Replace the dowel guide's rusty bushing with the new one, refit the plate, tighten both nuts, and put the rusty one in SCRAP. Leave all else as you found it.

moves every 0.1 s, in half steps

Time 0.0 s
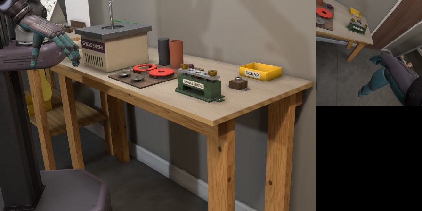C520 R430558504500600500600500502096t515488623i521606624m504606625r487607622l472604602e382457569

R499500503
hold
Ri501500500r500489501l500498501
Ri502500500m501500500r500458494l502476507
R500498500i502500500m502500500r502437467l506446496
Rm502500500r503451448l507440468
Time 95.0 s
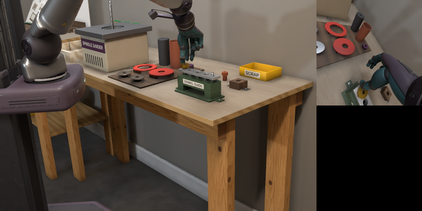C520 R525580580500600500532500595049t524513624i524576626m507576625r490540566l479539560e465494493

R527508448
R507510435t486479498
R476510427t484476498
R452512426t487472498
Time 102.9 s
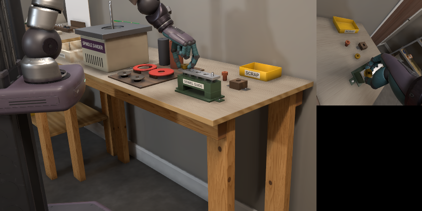C520 R522582568500600500590500456021t511528624i525562625m506565625r490543556l478542551e435468554

R498496496499634498500t510525492i497489496
R498498496500638500500
R496498497500638500500t516525492
R499498503500638500500t517524493i497489497m500494498
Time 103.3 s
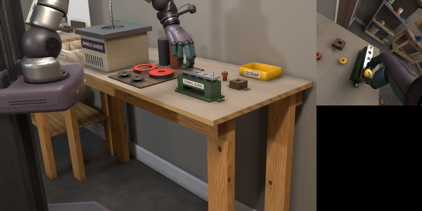C520 R522581567501600500535500406022t512527624i524562625m506565625r490543556l478542551e442475567

R497500499501638502500t513523493i498490497m500492497
R492500497502638504500t507523492i498491497m500489496
R488500499502628504500t497515495m499488495
R488500502502612504500t492511496i499496498m499490496
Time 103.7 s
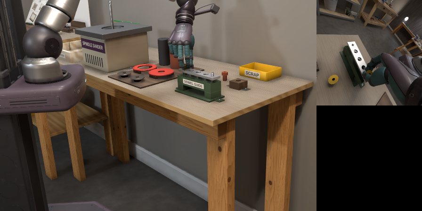C520 R524581566502600499463500407008t525538622i523557623m507566625r490543556l478542551e454485575

R487500505502584504500t491510497i499495499m499489496
Rt494511496i500497499
R486502507504524503500t494512496i499496499
Rt493510497i499497499m499490497
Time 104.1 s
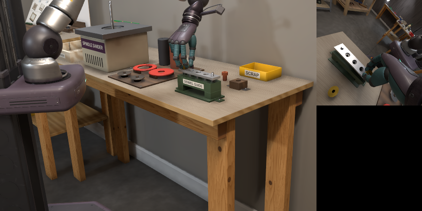C520 R523581566501600499438500422012t524535623i523558624m507566626r490543556l478542551e460489576

Rt493508497i499498499m499491497
Rt493507498i500499500m499492498
Rt495505499i500499500m500494498
Rt498502500m500498500
Rt499500500i499500500m500501500
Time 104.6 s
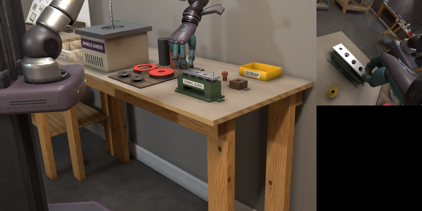C520 R523581566501600499437500422015t524533624i524559625m506566626r490543556l478542551e460489576

Rt499498500i499502500m500504500
Rt498496499i499503499m500505499
R496502505t493491500i499509499m500507499r500498504l501498502
Rt490490500i499509499m500503499r500499504l500498505
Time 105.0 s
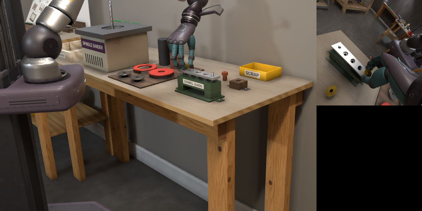C520 R522581567500600499437500422028t524527624i524567625m506572625r490542557l479541552e460490576

Rt489492500i500509500m500501500r500498507l500499504
Rt495497500i500503500l500499503
Rt499501501i500499501r500500503l500500502
Ri500498501r500500502
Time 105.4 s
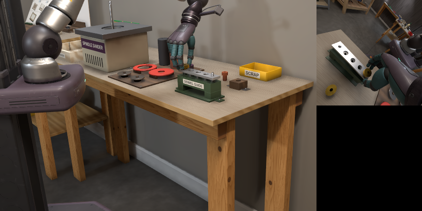C520 R522581568500600500437500422038t514520624i523574625m506573625r490540563l478539556e460490576

R499496498r500500502l501500502
R499490498500496500500r500500502
R499480498500478500500l500500502
R499468498500452500500r500500501l500500502
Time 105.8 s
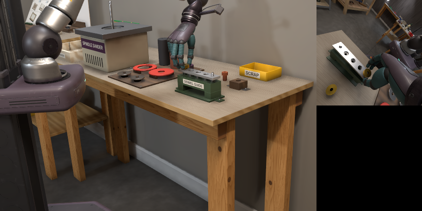C520 R522580567500600500438500421036t515521625i523572626m506573625r490540565l479539558e459489576

R510462502500420500500l500500501
R522462502500394500500
R539474507500378500500
R552484509500370500500
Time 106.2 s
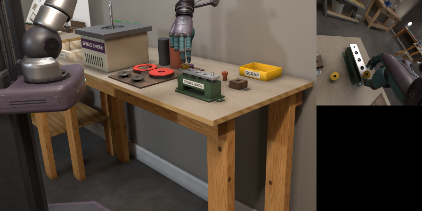C520 R524575568500600500478500402036t515521625i523572626m506573625r490540566l478539560e451482573

R562492511499368498500
R566496513499366498500
R566500513499366498500
R563504512499366498500
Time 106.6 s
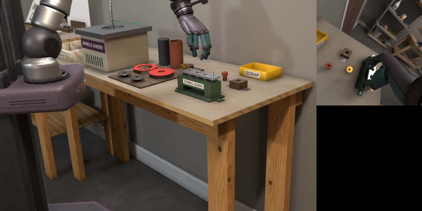C520 R536574570499600500557501418036t515521625i523572626m506573625r490540566l478539560e446476566

R559514510499366498500
R554526508501368497500
R539536507501378497500
R526540502501390497500
